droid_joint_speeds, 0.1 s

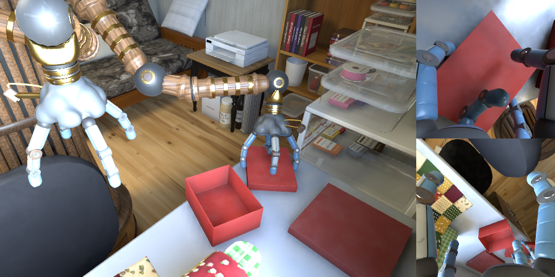R joints -64 67 68 104 -70 -116 -121, 647 -44 292, 0 0 -100, 0 100 0, 195, tips 0 -110 179, 109 0 179, 0 109 179, -109 0 179. L joints 2 47 53 63 -10 -96 86, 804 487 26, 29 -32 -90, 60 -68 43, 29, tips 0 74 175, 89 0 183, 0 26 113, -89 0 183. Torso joints 407. Camera 1167 -206 704, -55 57 -61, 71 70 2

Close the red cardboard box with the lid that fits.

[0.00, 0.00, 0.00, 0.00, 0.00, 0.00, 0.00, 0.00, 0.000, 0.000, 0.000, 0.000, 0.000, 0.000, 0.000, 0.000, 0.000, 0.000, 0.000, 0.000, 0.00, 0.00, 0.00, 0.00, 0.00, 0.00, 0.00, 0.84, 0.000, 0.013, 0.005, 0.000, 0.000, 0.000, 0.000, 0.000, 0.000, 0.000, 0.000, 0.000, 0.000]
